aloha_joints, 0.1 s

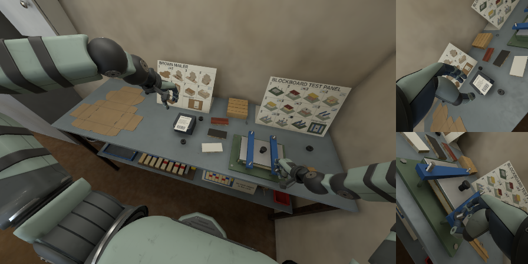R joints 127 26 -10 122 -23 26 -50, 459 -267 84, 5 2 -100, 96 28 5, 11, tips 15 22 91, 15 54 93, 6 37 54, -8 35 49. L joints 161 47 37 118 51 -10 -34, 484 243 349, 0 0 -100, -99 17 0, 36, tips 12 -15 104, 20 -63 105, 6 -63 105, -8 -34 55. Torso joints 820. Base. Head 17 53. Camera 126 22 695, 58 18 -80, 29 -96 0
[2.802, 0.821, 0.643, 2.064, 0.888, -0.176, -0.593, 0.44, 0.012, -0.015, 0.104, 0.020, -0.063, 0.105, 0.006, -0.063, 0.105, -0.008, -0.034, 0.055, 2.221, 0.460, -0.179, 2.121, -0.399, 0.459, -0.879, 0.13, 0.015, 0.022, 0.091, 0.015, 0.054, 0.093, 0.006, 0.037, 0.054, -0.008, 0.035, 0.049, 0.820, 0.000, 0.000, 0.000, 0.297, 0.919]

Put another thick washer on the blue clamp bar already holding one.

[2.801, 0.820, 0.643, 2.063, 0.887, -0.176, -0.593, 0.44, 0.012, -0.015, 0.104, 0.020, -0.063, 0.105, 0.006, -0.064, 0.105, -0.008, -0.034, 0.055, 2.221, 0.460, -0.179, 2.121, -0.399, 0.459, -0.878, 0.19, 0.014, 0.018, 0.091, 0.014, 0.059, 0.092, 0.005, 0.037, 0.057, -0.008, 0.034, 0.052, 0.820, 0.000, 0.000, 0.000, 0.296, 0.918]
